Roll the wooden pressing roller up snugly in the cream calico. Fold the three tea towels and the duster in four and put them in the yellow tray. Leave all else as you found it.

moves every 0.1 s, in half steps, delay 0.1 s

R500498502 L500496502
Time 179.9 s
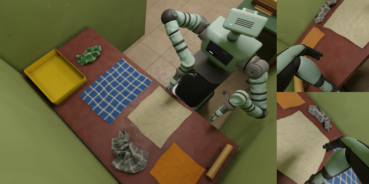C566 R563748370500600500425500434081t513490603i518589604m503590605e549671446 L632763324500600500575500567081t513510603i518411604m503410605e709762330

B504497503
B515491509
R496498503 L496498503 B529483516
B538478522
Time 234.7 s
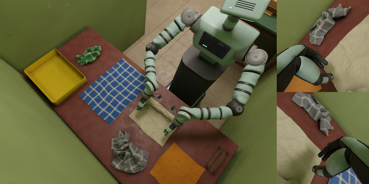C566 R512772341503600502432504427023t513522604i517557605m503557605e529726432 L554772301502600503568496573022t513478604i518444605m503443606e643720323

hold
Lt502499500i500497500
Lt521491499i501485501m500490502
Lt538474489i502460494m500470503
Lt540459475i504445481m500445492
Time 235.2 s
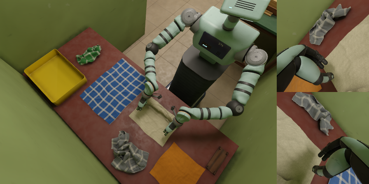C566 R512772341503600503432504427023t513522604i517557605m503557605e529726432 L554772301503600503568496573023t518476605i518439606m503441606e643720323

Lt521450464i503456479m500446484
Lt498456465i502474481m500459477
Lt488472478
Lt490487490i501495495m501492492
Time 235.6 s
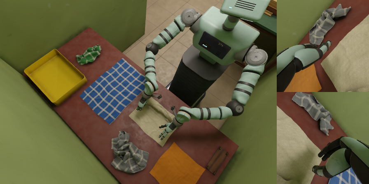C566 R512772341503600503432504427023t513522604i517557605m503557605e529726432 L554772301503600503568496573030t558425571i522384587m503380594e643720323

Lt495496499m501497497
Rt503501501i500503500 Lt498499500i500499499
Rt521510499i501516501m500509503 Lt498500501i500499499m500499499
Rt538526489i503538494m500528504 Lt500500501
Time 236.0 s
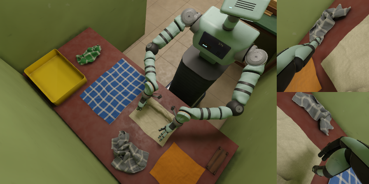C566 R512772341503600503432504427023t513522604i517557605m503557605e529726432 L554772301503600503568496573025t548413562i523379582m504372586e643720323

Rt540542475i504552483m500553494
Rt522550465i504543480m500559480 Lt501500500i500499499
Rt500543466i502525483 Lt500500499
Rt488528479i501512489
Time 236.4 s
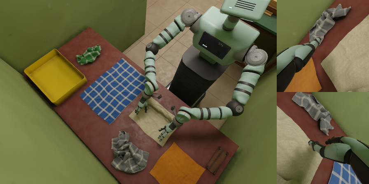C566 R512772341503600503432504427036t560560583i521608593m503607603e529726432 L554772301503600503568496573026t548413563i523378580m504371585e643720323

Rt490512492m500507493
Rt494504498i500503496m500504496 Lt495498500
R505496503498500502500t496502500 L503496506498500500500
R512496508496500503500 L508498513496500503500t498499500
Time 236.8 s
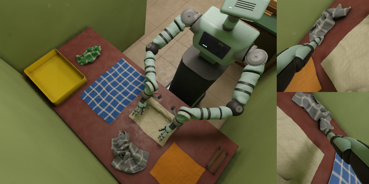C566 R512772341503600503432504427025t549586563i522620582m503628587e529726432 L554772301503600503568496573026t547413562i523378580m504371585e643720323

R521498515495502505500m501501499 L516498522493500505500t501500500e519504495
R532500521492502510500m501501498 L524500530491500508500t503501500
R541504527488500512500t501500500 L527504538490500512500
R548508530486500513500 L530508543486500513500
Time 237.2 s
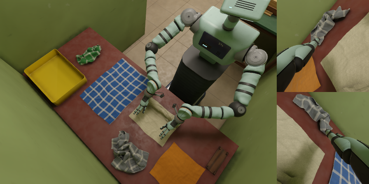C566 R517773344497600497432496427025t547587563i522620581m504629586e529731439 L557773306498600497568504573025t546412562i523378580m504371585e651723322

R548512530486500513500m500501498 L533512547484500513500
R548518530486500515500t498501500m500501498 L532518545484500515500
R546524531484500515500 L532522545484500515500
R544528529484500515500t499500500 L532528543484500515500e533536515
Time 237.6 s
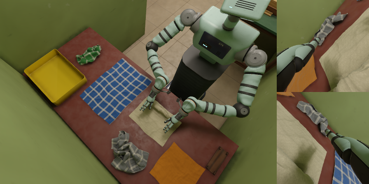C566 R526775349488598487433482428024t547587562i522620581m504627588e530738445 L563776314488598487567518572025t547413562i523378580m504371585e658729323

R540532530485500517500e520534531 L529534540484500515500
R535538528485502517500e520532531 L528538534482500515500
R529540525484502515500 L525540528484500515500
R520540519486500513500 L518540521488500512500
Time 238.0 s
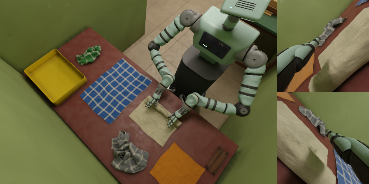C566 R534783355476594475435465432024t546587562i522620581m504627588e535746453 L569783323477594474564535568025t547413562i523378580m504371585e665738327

R513534514490498510500 L513534514490500510500
R508526509495500505500 L508526509493500507500
R505516505496500503500 L505516505496500503500
R503506504
